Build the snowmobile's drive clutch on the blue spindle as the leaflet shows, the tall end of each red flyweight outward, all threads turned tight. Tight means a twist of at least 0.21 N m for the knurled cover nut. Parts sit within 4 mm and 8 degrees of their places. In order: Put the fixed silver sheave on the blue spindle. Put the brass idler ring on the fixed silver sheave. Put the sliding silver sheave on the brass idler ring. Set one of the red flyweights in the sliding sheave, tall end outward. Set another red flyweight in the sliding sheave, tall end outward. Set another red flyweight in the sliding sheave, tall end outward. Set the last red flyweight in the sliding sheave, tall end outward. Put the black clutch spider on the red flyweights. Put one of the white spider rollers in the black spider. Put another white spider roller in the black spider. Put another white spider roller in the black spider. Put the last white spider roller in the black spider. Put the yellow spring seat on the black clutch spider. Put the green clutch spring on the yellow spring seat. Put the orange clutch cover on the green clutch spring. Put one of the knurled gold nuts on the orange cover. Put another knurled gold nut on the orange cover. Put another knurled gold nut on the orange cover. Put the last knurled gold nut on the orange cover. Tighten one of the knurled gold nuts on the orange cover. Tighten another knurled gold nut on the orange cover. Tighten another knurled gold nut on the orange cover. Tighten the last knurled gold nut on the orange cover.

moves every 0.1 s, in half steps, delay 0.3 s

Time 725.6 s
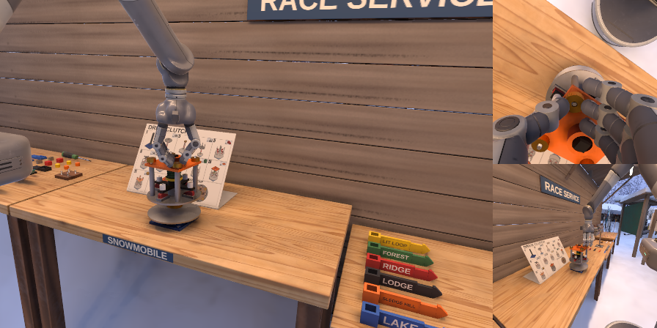C515 R455563486500600500400500509015t500480675i530518678m500519678r470518678e409426430

R500510500499610502500t500498501m500498500
R500510500499610502500
R500510500500614500500
R500510500500616500500m500497500
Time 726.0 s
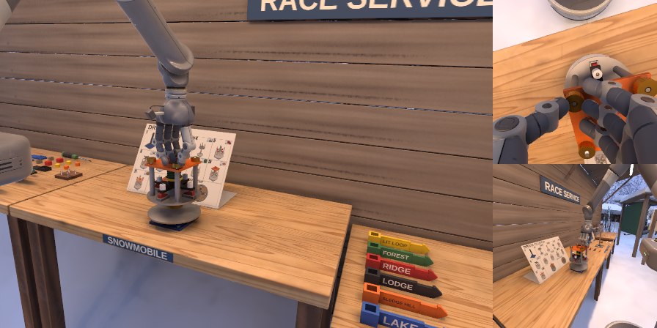C515 R455563487500600500439500580016t500480675i530518678m500519678r470518678e405426435

R500510500500614500500
R500510500500614500500m500497499
R500510500500614500500
R500510500500614500500m500497499
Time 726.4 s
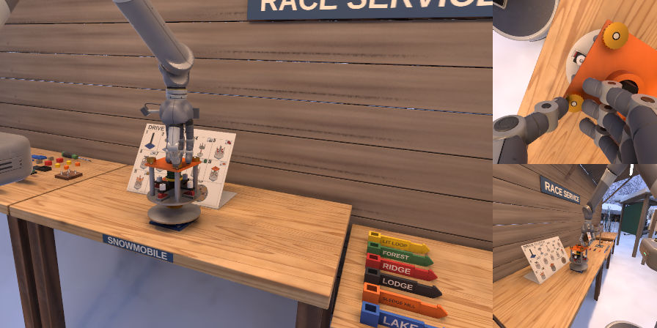C515 R455563487500600500521500598016t500480676i530518678m500519679r470518678e400427440

R500510500500614500500e471512534
R498510499500614500500
R498510499500614500500t500499502
R500510500499616497500m500496499
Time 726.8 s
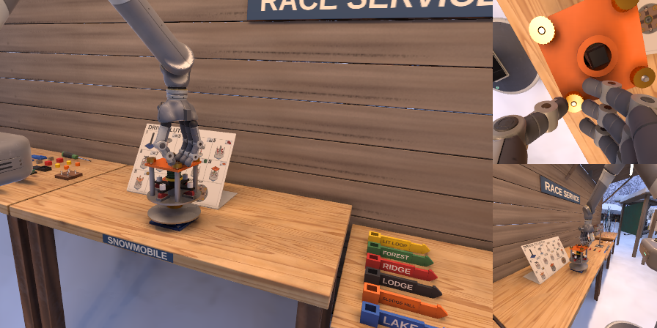C515 R455563486500600500588501547016t500479676i530518678m500519678r470518678e394428445

R500510500499616497500
R498510499500614500500t500500501
R498510499500614500500
R500510500498614499500
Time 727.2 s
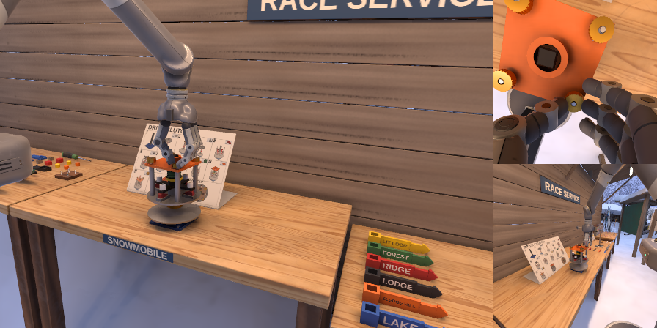C515 R455563486500600500593500462017t500479676i530518678m500519678r470518678e387431452

R498510499498614499500
R500510500498616499500t500501500m500495498
R500510500498616499500
R498510499498614499500
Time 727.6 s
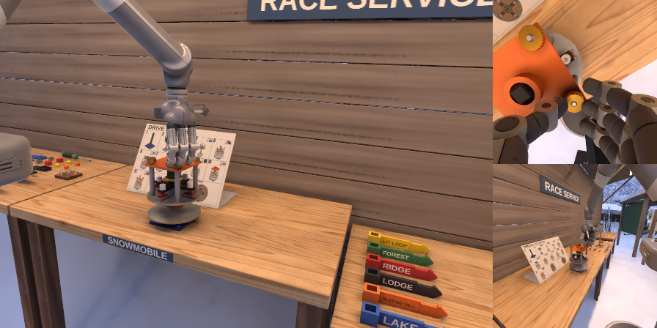C515 R455563486499600500531501405017t500479677i530518678m500519678r470518678e380435459

R498510499498614499500t500501500
R500510500498614499500m500494499
R500510500497616501500t500502500
R500510500497616501500
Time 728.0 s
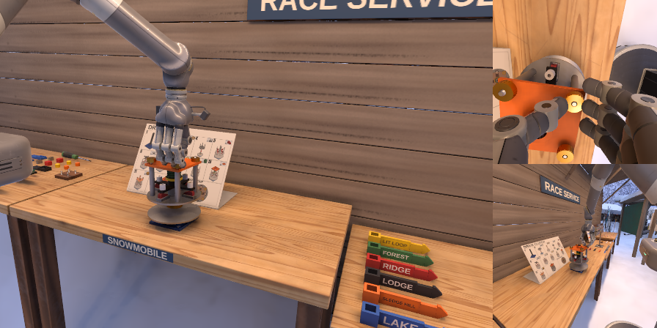C515 R455563486500600501447501415017t500479676i530518678m500519678r470518678e371444468

R500510500500614500500t500502499m500494498
R498502499500584500500e480540525
R498490499499536502500
R500488500499478502500m500494498
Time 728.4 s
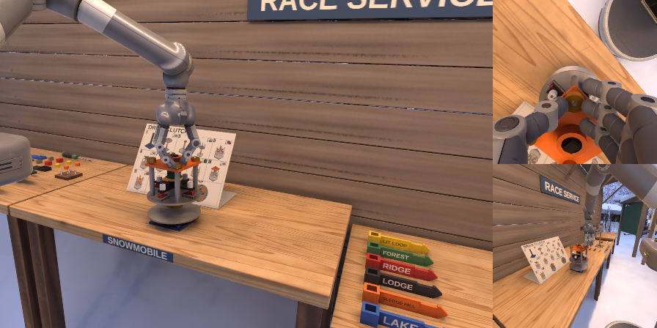C515 R455563486500600500401500486017t500479676i530518678m500519679r470518678e363457478

R501492498500424500500m500498500e524450468
R501498498500396500500t500500501m500502501e532438459
R501500498500390500500t500499500m500504501
R502500501500388500500m500504501
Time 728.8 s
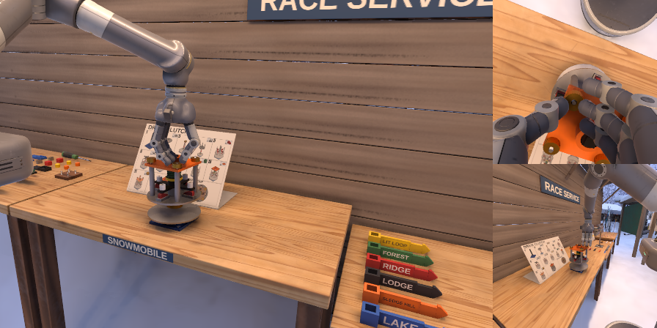C515 R454561486500600500400500495010t500480676i530518678m500514677r470518678e364452475

R500498500500388500500
R501498498500386500500
R501500498499386502500
R502500501499388502500
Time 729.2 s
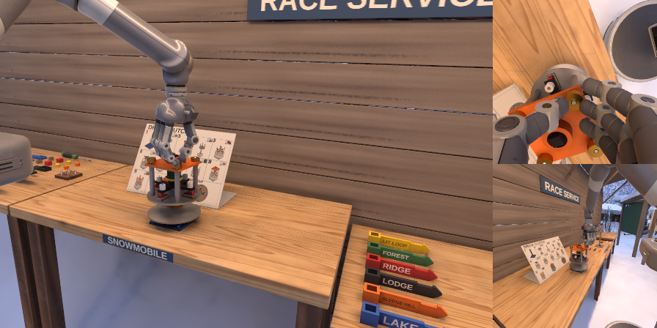C515 R455561486500600500447500415014t500480676i530518678m500517678r470518678e372441466

R502500501502388501500
R501500498502388501500
R501500498500388500500
R502500501500388500500
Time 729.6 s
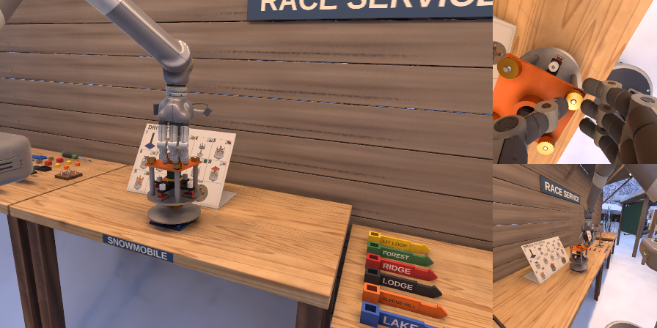C515 R455561486500600499521500402015t500479676i530518678m500518678r470518678e381433457

R501500503500388500500
R502500501499388502500
R500500500499388502500
R499498502502388501500
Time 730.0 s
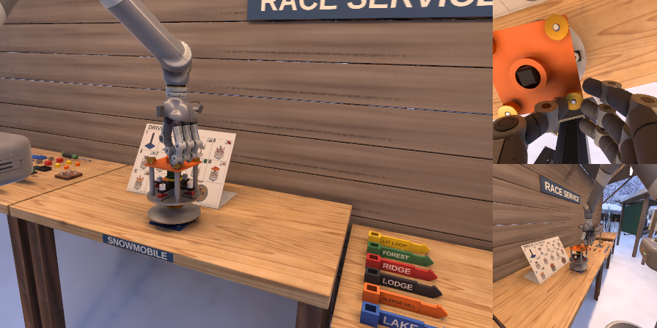C515 R455561486500600500588500453015t500479676i530518678m500518678r470518678e388429449

R499500502502388501500
R500500500500388500500
R500500500499388502500
R499500502499390502500
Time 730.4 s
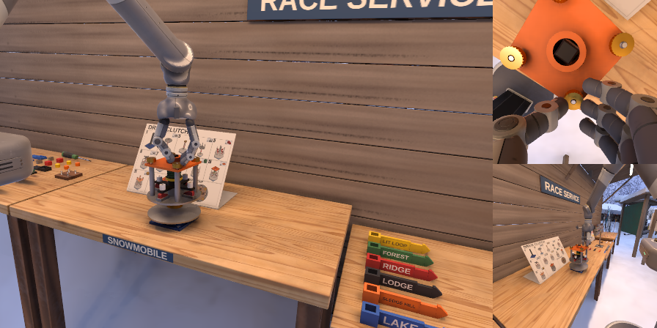C515 R455561486500600500593500537015t500479676i530518678m500518678r470518678e395427443

R499500502500392500500
R498500499500392500500
R498500499499392502500
R500500500499392502500
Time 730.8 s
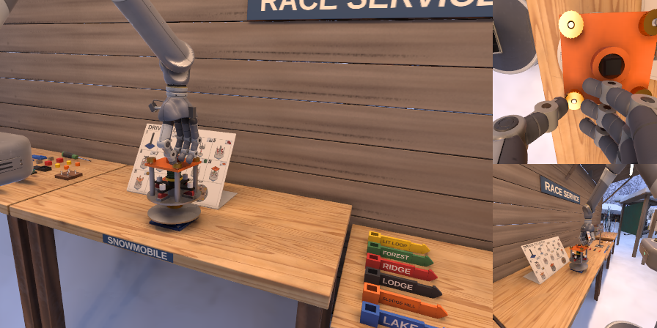C515 R455561487500600500532500595015t500479676i530518678m500518678r470518678e400426438

R500500500502394501500
R498500499502394501500
R499500497500392500500
R501500498500392500500
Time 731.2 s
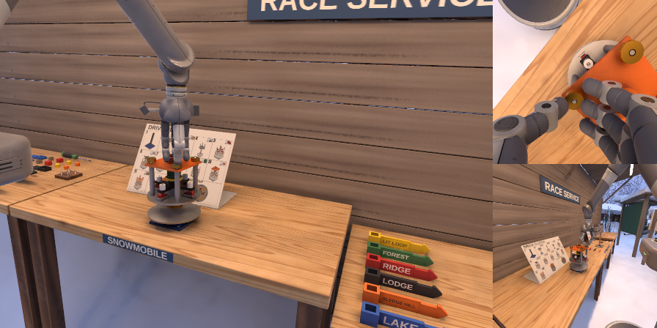C515 R455561487500600500451500587015t500479676i530518678m500518678r470518678e405426433

R500500500500394500500
R498500499500394500500
R499500497499392502500e516504487
R501500498499400502500
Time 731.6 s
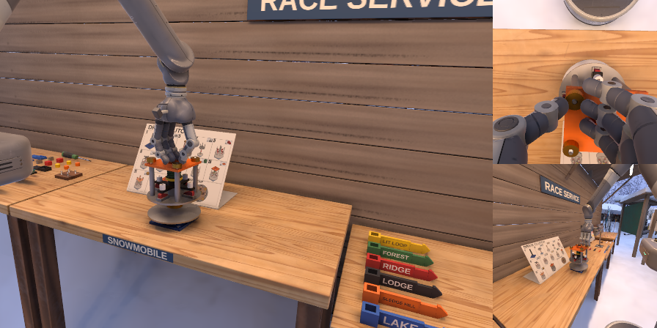C515 R455561486500600500403500523015t500479676i530518678m500518678r470518678e409426428

R500500500500440500500
R500500500500480500500
hold
hold
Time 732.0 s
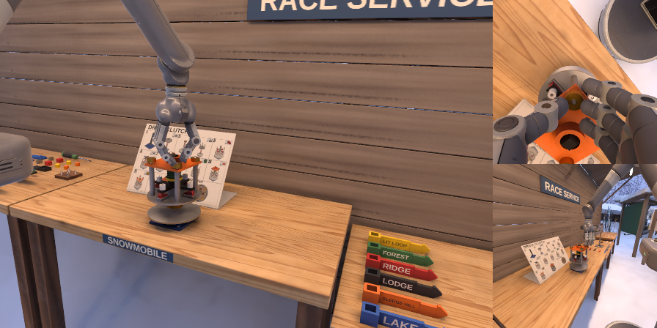C515 R455561486500600500415500448015t500479676i530518678m500518678r470518678e412426426

R500512500
R498522499501508498500e514508503
R498516499501546498500e504504508
R498512499500588500500e489502517
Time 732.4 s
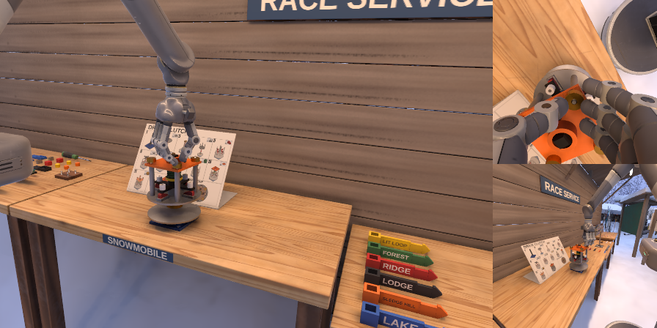C515 R455561486500600500415499447015t500479676i530518678m500518678r470518678e413427426

R499512502499606502500t500501500r500499500e483502524
R500512500500608500500t500504499i500499500m500499500r500497499
R500512500500610500500
R499510502500610500500r500499500
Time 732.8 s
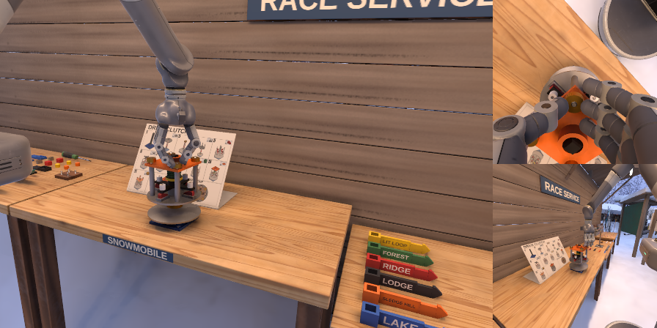C515 R454563486500600500401500488015t500479675i530518678m500518677r470518678e411427428

R499510502500610500500
R499510502500608500500
R500512500499610502500
R500512500499614502500
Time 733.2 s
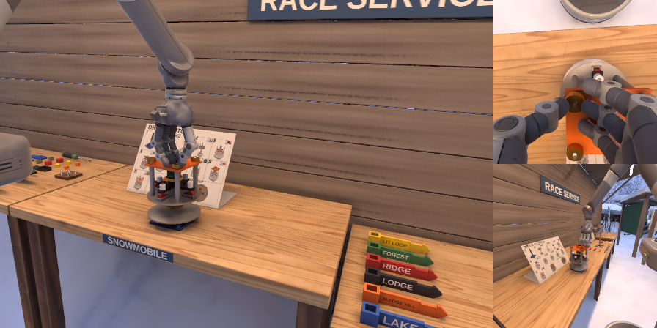C515 R455563486500600500425500566014t500480675i530517678m500518677r470516678e406426433

R500510500500614500500
R500510500498614499500
R500510500500616500500
R500510500500614500500
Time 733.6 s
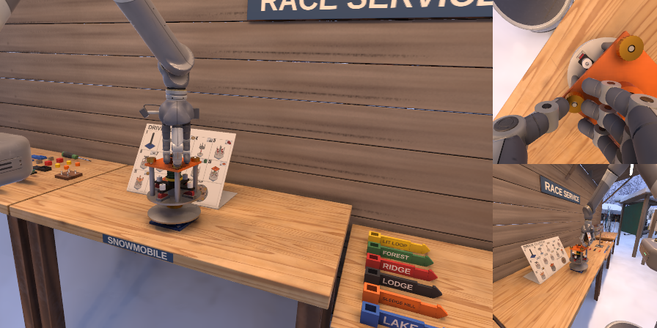C515 R455563486500600500499500600014t500480675i530517678m500518677r470516678e402427437

R500510500500614500500
R500510500500616500500t500502500
R501510498500616500500
R501510498500614500500e471516538
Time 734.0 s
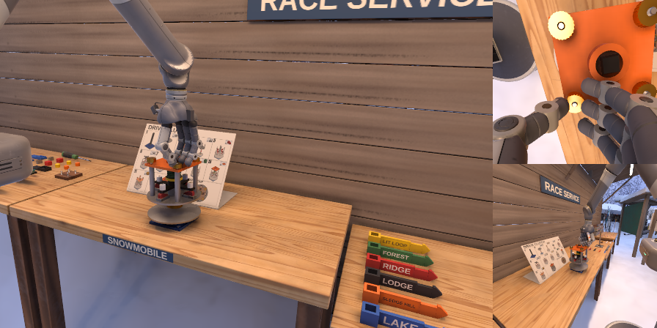C515 R455563486500600500576500565014t500481675i530517677m500518677r470516678e396428443

R501510498497614501500
R499510497498614499500
R499512497500616500500
R499510497500616500500
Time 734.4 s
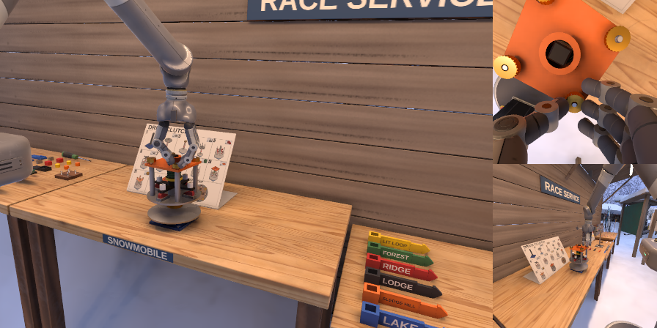C515 R455563486500600500599500484015t500480675i530517677m500518677r470516678e390430449

R499510497498614499500
R498510499498614499500t500502500
R496510499500614500500
R499512497500614500500
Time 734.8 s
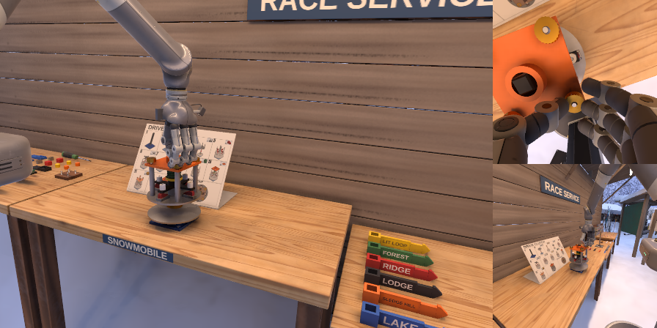C515 R455563486500600500550501414015t500480675i530517677m500518677r470516678e383434457

R498512499497616501500t500501500
R496510499497616501500
R496510499498614499500
R496510499500614500500
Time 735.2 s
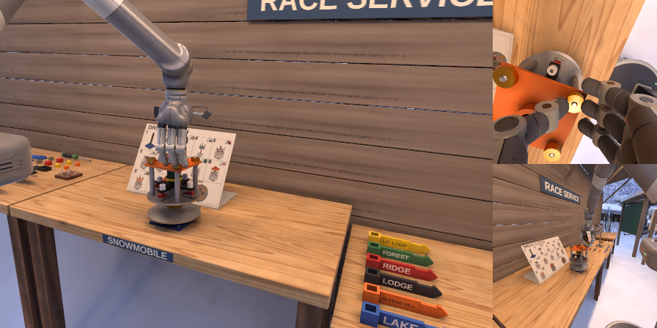C515 R455563486500600501467501406015t500480675i530517677m500518677r470516678e374441465

R497510501500614500500
R497510501499614502500
R497502501499586502500e482540525
R499492502500538500500
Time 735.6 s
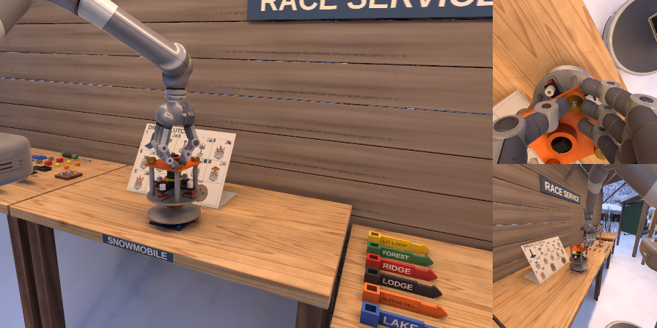C515 R455563486500600501406500465015t500480675i530517677m500518677r470516678e366452475

R498488499500478500500e508474484
R499492497499424502500t500502499e525448467
R501498498499396502500t500499501i500501501m500501501r500502501e534442459
R503500499500388500500t500499501
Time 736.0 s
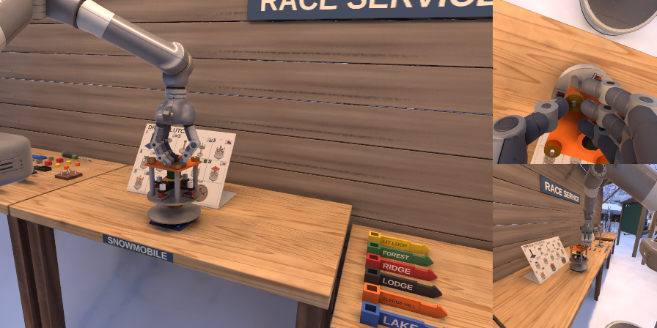C515 R454562486500600500400500510014t500480675i530517678m500517677r470516678e363454476

R500498500500388500500r500502500
R499498497500388500500
R503500499500388500500
R503500499500388500500
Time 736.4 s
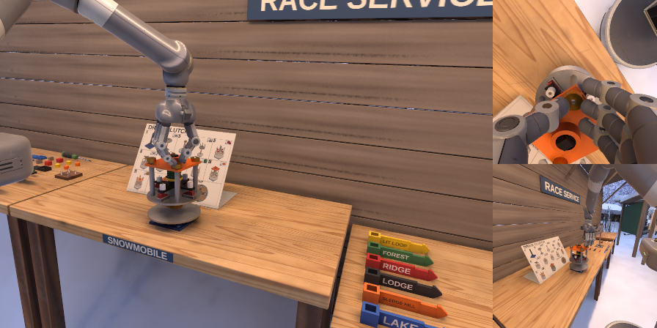C515 R454562486500600500423500436015t500480676i530518678m500518678r470517678e371442467

R502500501502388501500
R500500500502388501500
R501500498500388500500
R502500501500388500500
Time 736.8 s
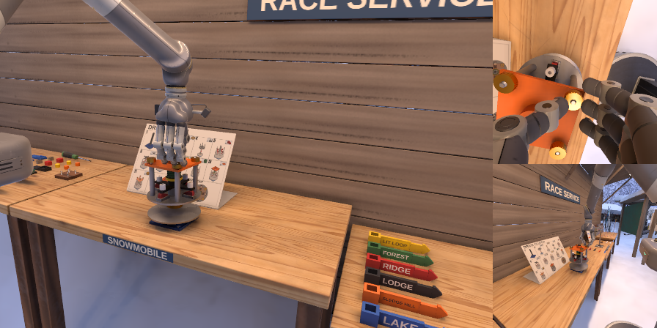C515 R455562486500600500499500400015t500480676i530518678m500518678r470518678e380434458

R501498503500388500500
R500500500499388502500
R500500500499388502500
R502500501500388500500
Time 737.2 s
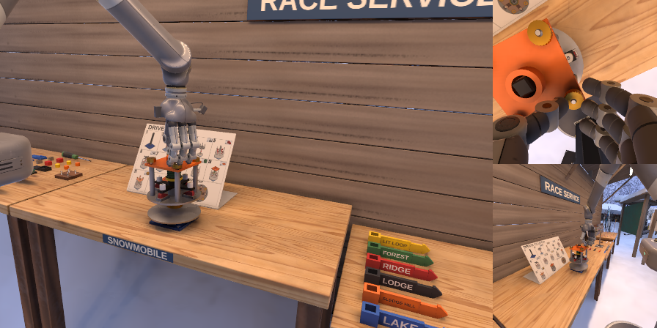C515 R455562486500600500576500435015t500480676i530518678m500518678r470518678e387430450

R502500501500388500500
R499500502500388500500
R499498502502388501500
R498500499499388502500
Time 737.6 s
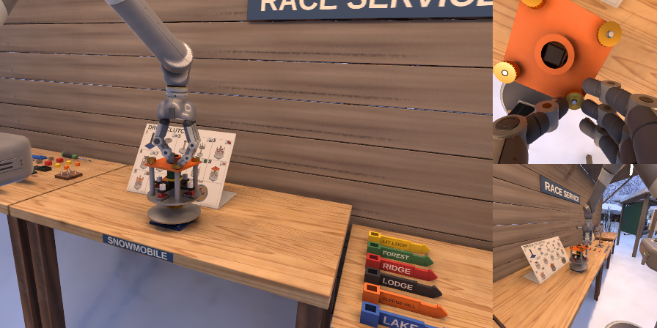C515 R455562486500600500599500517015t500480676i530518678m500518678r470518678e394427444

R500500500499390502500
R499500502500392500500
R500500500500392500500
R498500499500392500500
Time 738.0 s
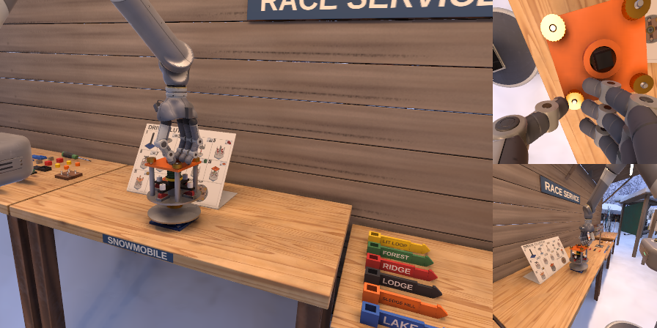C515 R455562486500600500551500586015t500480676i530518678m500518678r470518678e399426438

R498500499500394500500
R498500499499394502500
R498500499499392502500
R500502500500392500500
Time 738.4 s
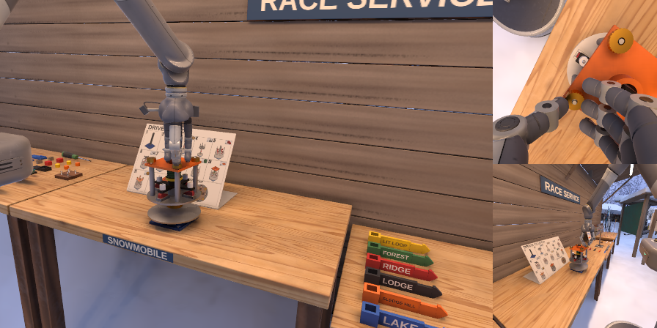C515 R455561487500600500470500595015t500480676i530518678m500518678r470518678e404426434

R500500500500394500500
R498500499499394502500
R499500497499392502500
R501500498502392501500
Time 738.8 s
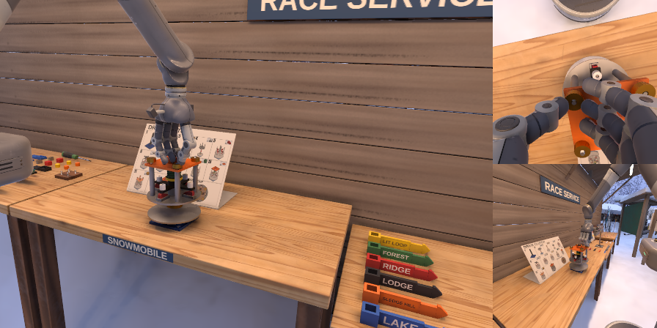C515 R454562486500600500409500542015t500480676i530518678m500518678r470518678e409426429

R501500498502400501500
R500500500500440500500
R500500500500480500500
hold
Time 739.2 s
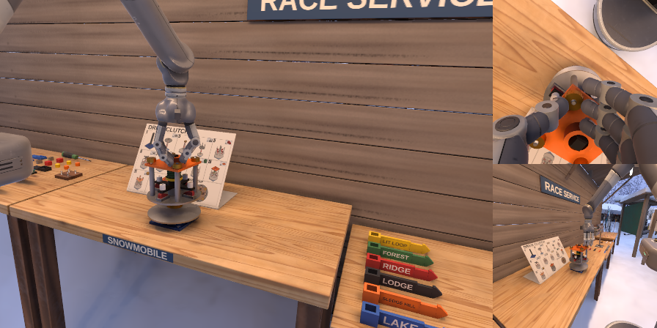C515 R454561486500600500407500462015t500480676i530518678m500518678r470518678e413427425

R498500499
hold
hold
R500512500
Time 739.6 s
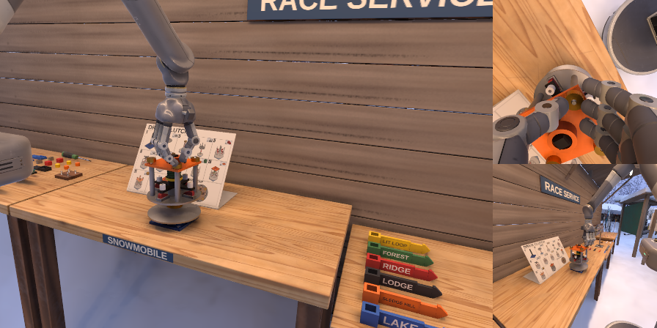C515 R454561486500600500416500446015t500480676i530518678m500518678r470518678e414427424

R500522500500508500500
R499518502500546500500
R498514499499588502500e482502527
R497512501499606502500m500498500e478500530
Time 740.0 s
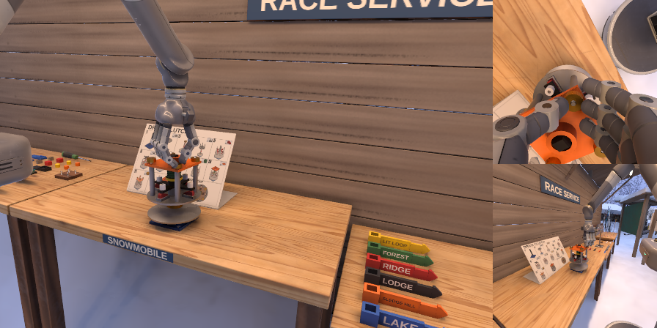C515 R455563486500600500414500449015t500481676i530518678m500519678r470518678e414427425

R499512502497610501500
R500514500497610501500t500498501
R499512502500610500500m500497499
R499512502500610500500m500496499
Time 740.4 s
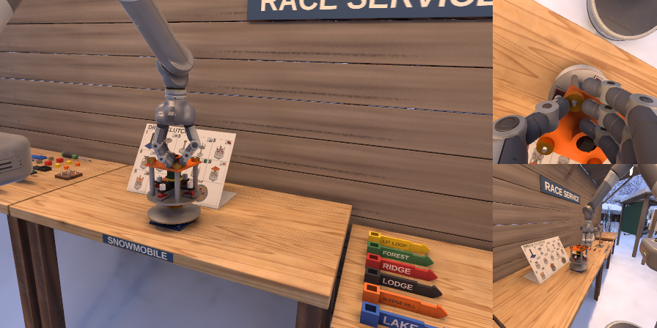C515 R455563486500600500402500519016t500481675i530518678m500520679r470517677e410427430

R500512500499610502500
R500510500499610502500
R499510502500612500500m500495499
R499510502500614500500m500495498
